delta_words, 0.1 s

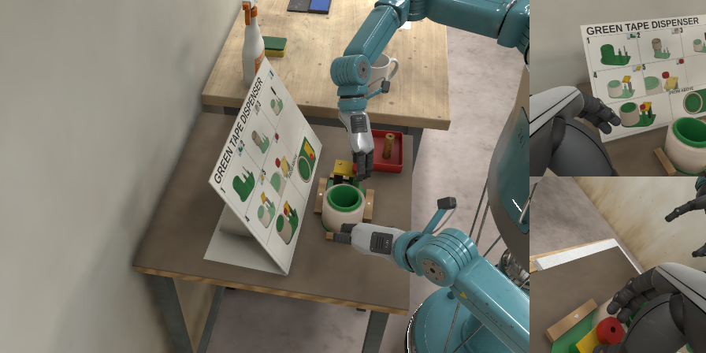R 192 887 871, 0 100 0, 9 0 -100, 37, tips 15 21 124, 24 72 125, 6 73 125. L 176 812 614, 12 79 60, 98 0 -20, 84, tips 15 3 124, 21 -96 125, 4 -96 125. Base. Camera 989, -2 72 69, 100 3 0

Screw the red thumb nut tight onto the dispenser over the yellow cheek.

R right 0 tipaway 0 close 1t500500500i500500500m500500500 L right 1 open 1t500501500i500500500m500500500 B500500500
